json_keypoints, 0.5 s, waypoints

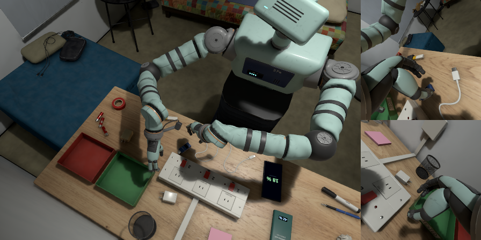R 634 -228 92, -3 11 -99, 98 18 -1, 44, tips 13 11 104, 20 68 105, 6 68 105. L 471 -150 75, 4 -2 -100, 39 92 0, 37, tips 12 -15 105, 20 -64 105, 5 -64 105. Camera 856 -23 881, -45 -23 -86, -46 89 0
{"right": {"points": [637.3, -241.2, 211.0, 602.3, -233.6, 92.1, 665.5, -221.8, 91.6], "thumb": [12.8, 11.1, 104.3], "index": [20.1, 68.1, 105.2], "middle": [5.7, 67.7, 105.2]}, "left": {"points": [465.7, -147.3, 194.6, 481.9, -123.5, 74.7, 459.5, -175.7, 74.8], "thumb": [12.4, -14.6, 104.5], "index": [20.0, -63.8, 105.1], "middle": [5.5, -64.3, 105.1]}}

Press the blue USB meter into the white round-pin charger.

{"right": {"points": [709.3, -170.6, 192.9, 677.9, -174.9, 72.7, 740.7, -160.3, 73.1], "thumb": [13.0, 11.4, 104.4], "index": [20.2, 68.0, 105.2], "middle": [5.7, 67.8, 105.2]}, "left": {"points": [497.7, -175.5, 186.1, 510.1, -150.0, 66.1, 486.9, -202.2, 66.2], "thumb": [12.5, -14.3, 104.5], "index": [20.0, -64.5, 105.5], "middle": [5.4, -64.4, 104.9]}}
